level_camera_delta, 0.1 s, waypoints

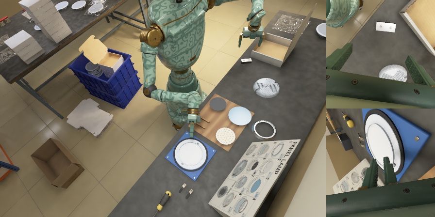R -4 1018 468, -15 54 -83, 9 84 53, 13. L 424 904 1033, 1 100 -1, 99 -1 -16, 110. Base. Camera 1087, -14 83 54, 99 17 0

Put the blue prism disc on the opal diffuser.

R502491504499500500500 L501499500500499500500
